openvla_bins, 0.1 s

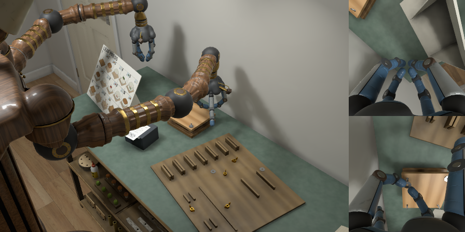R 175 -38 1871, 5 80 60, -100 3 4, 14, tips 0 -16 163, 142 0 162, 0 17 163, -136 0 166. L -151 -305 2006, 5 80 60, -71 45 -54, 16, tips 0 18 179, 18 0 179, 0 -18 178, -18 0 179. Base. Camera 1193, -5 -80 -60

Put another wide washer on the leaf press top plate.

128 130 129 128 128 128 13 128 128 128 128 128 128 128 128 128 128 128 128 128 128 128 128 128 128 21 128 128 128 128 128 128 128 128 128 128 128 128 128 128 128
